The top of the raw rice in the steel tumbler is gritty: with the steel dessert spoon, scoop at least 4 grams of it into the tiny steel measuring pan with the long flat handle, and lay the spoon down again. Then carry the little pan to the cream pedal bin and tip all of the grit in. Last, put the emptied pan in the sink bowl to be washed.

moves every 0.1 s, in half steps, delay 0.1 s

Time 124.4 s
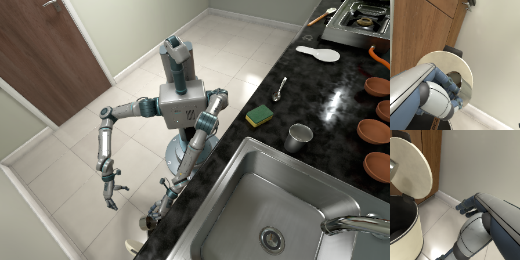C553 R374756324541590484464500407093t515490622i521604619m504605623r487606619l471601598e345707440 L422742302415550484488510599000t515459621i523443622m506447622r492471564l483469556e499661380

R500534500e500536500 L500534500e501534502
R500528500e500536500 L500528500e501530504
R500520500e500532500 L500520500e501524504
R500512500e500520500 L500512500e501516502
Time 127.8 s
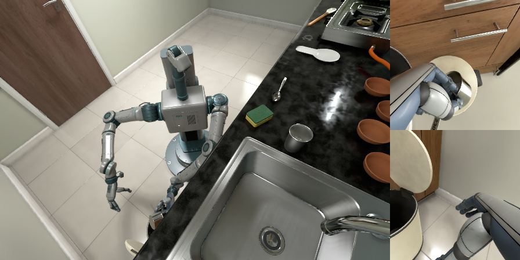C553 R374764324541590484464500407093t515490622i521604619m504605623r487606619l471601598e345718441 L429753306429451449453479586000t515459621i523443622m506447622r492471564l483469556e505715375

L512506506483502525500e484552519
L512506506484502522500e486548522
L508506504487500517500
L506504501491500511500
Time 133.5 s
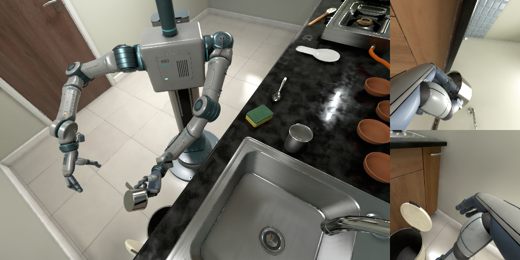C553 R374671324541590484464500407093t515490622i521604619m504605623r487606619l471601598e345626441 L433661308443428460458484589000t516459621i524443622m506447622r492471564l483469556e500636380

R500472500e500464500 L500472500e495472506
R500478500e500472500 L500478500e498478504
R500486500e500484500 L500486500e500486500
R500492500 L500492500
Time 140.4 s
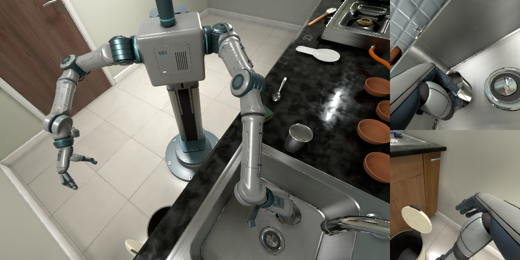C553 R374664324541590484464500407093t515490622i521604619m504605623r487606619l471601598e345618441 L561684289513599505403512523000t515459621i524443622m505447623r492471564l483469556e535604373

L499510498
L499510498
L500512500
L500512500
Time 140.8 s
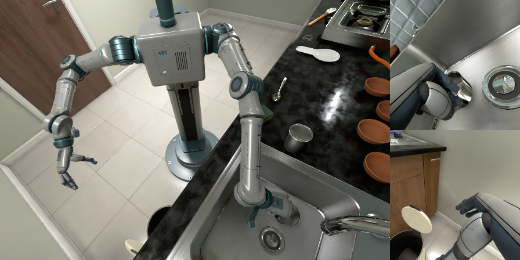C553 R374664324541590484464500407093t515490622i521604619m504605623r487606619l471601598e345618441 L561686289513599505403512523000t515459621i524443622m505447623r492471564l483469556e535606373

L500510500
L501500502
hold
hold
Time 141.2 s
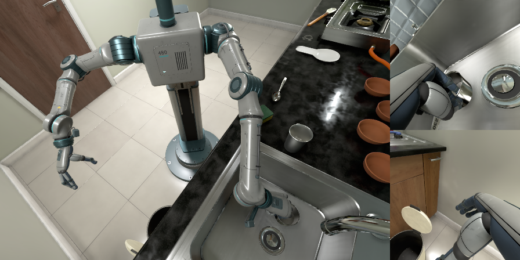C553 R374664324541590484464500407093t515490622i521604619m504605623r487606619l471601598e345618441 L561687289513599504404512523000t515459621i524443622m505447623r492471564l483469556e534607373

L500500500
hold
hold
Lt501488495i499504499m500508496r500500499
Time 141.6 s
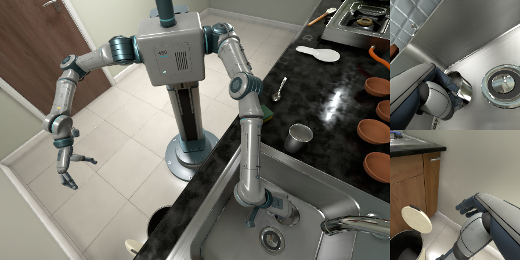C553 R374664324541590484464500407093t515490622i521604619m504605623r487606619l471601598e345618441 L561687289513599505403512523000t515459621i524443622m505447623r492471564l483469556e534607373

Lt501500500i501500500m500499500r500500501l499500500
Lt500502500i500498500m500498500r499500500l499500500
Lt500504500i500496501m500496500r500500499l501500500
Lt499510500i501490501m500489500r500500503l501500503
Lt499512500i500490501m500488500r500501505l500500504
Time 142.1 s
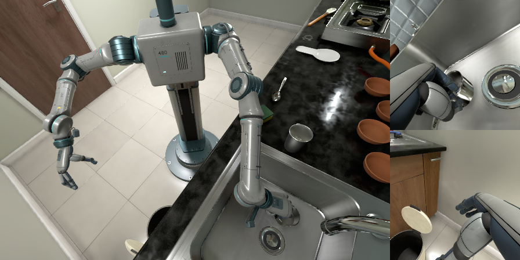C553 R374664324541590484464500407093t515490622i521604619m504605623r487606619l471601598e345618441 L561687289513599505403512523006t516462621i524439622m505443623r492471564l483469556e534607373

Lt500508500i500495500m501492500r499499509l500499509
Ll500500506
Lr500498506l500500506
Lr500498504l500500502
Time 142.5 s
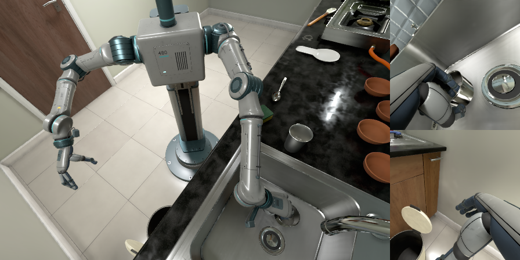C553 R374664324541590484464500407093t515490622i521604619m504605623r487606619l471601598e345618441 L561687289513599505403512523024t515472621i524433623m506433623r491471573l483469563e534607373

Lr500499503l500499502
Lr500499503l500498505
hold
hold
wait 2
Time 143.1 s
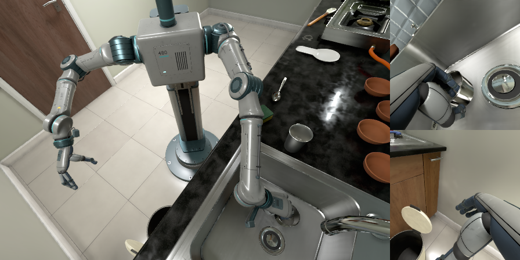C553 R374664324541590484464500407093t515490622i521604619m504605623r487606619l471601598e345618441 L561687289513599505403512523024t515472621i524433623m506433623r492469579l482468570e534607373

L500496500
L500490500
L500478500
L500468503
L498454504
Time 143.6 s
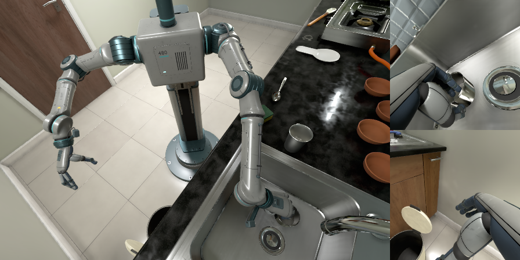C553 R374664324541590484464500407093t515490622i521604619m504605623r487606619l471601598e345618441 L561686289513599505403512523024t515472621i524433623m506433623r492469579l482468570e535604373

L496442508
L491430514
L484422522501500502500
L480412527
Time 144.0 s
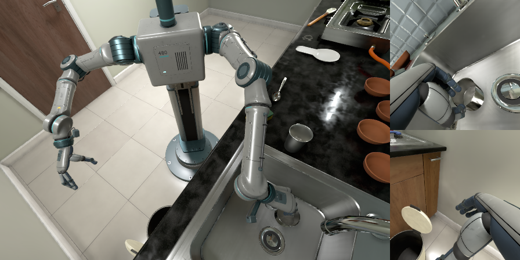C553 R374664324541590484464500407093t515490622i521604619m504605623r487606619l471601598e345618441 L560673291513599504404512524024t515472621i524433623m506433623r492469579l482468570e539592375

L478408528
L478408528
L477406529
L478412528
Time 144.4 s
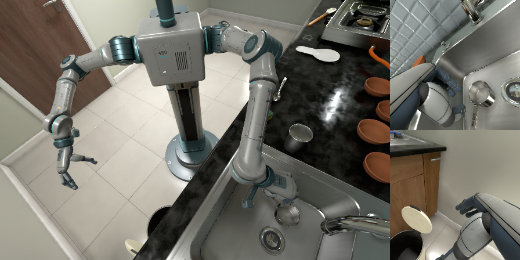C553 R374664324541590484464500407093t515490622i521604619m504605623r487606619l471601598e345618441 L555653297513599504404512524024t515472621i524433623m506433623r492469579l482468570e543575380

L479418525
L482434520
L488456514
L495474506
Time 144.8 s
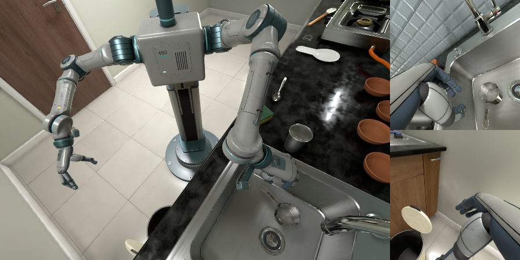C553 R374664324541590484464500407093t515490622i521604619m504605623r487606619l471601598e345618441 L551637302513599504404512524024t515472621i524433623m506433623r492469579l482468570e544563386

hold
L500498500
hold
hold
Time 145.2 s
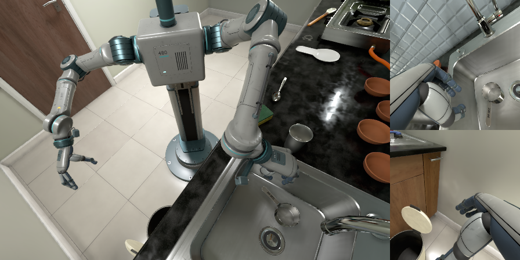C553 R374664324541590484464500407093t515490622i521604619m504605623r487606619l471601598e345618441 L550632303513599505403511524024t515472621i524433623m506433623r492469579l482468570e543561388

hold
hold
hold
hold
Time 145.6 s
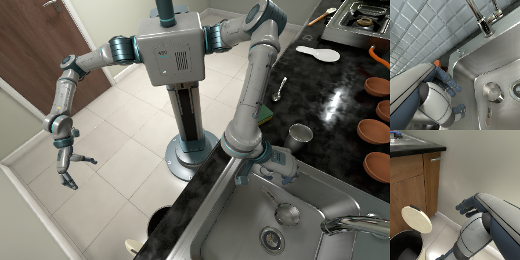C553 R374664324541590484464500407093t515490622i521604619m504605623r487606619l471601598e345618441 L550632303513599505403511524024t515472621i524433623m506433623r492469579l482468570e543561388

hold
hold
hold
hold
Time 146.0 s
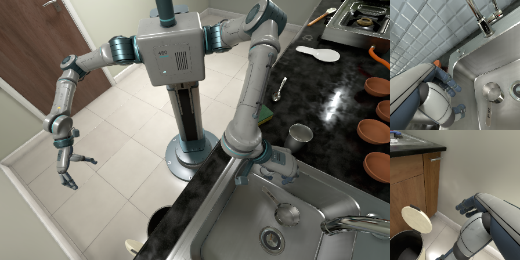C553 R374664324541590484464500407093t515490622i521604619m504605623r487606619l471601598e345618441 L550632303513599505403511524024t515472621i524433623m506433623r492469579l482468570e543561388

done
